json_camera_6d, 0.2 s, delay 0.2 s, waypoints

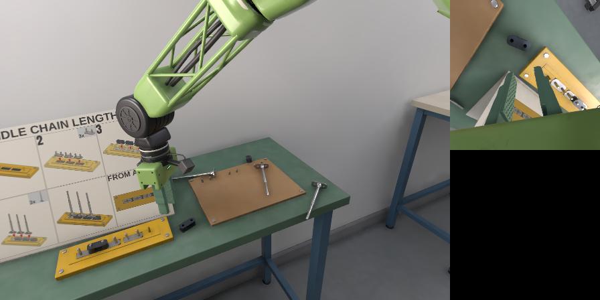R -138 141 658, 10 91 41, -20 42 -88, 31. Base. Camera 1299, -8 -88 -47
{"arm": {"position": [-0.138, 0.141, 0.658], "rotation": [0.973, -0.008, -0.229, -0.205, 0.423, -0.883], "gripper": 0.031}, "base": [0.000, 0.000, 0.000]}

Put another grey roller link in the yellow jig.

{"arm": {"position": [-0.042, 0.100, 0.718], "rotation": [0.771, 0.137, -0.622, -0.624, 0.354, -0.696], "gripper": 0.031}, "base": [0.000, -0.001, -0.001]}
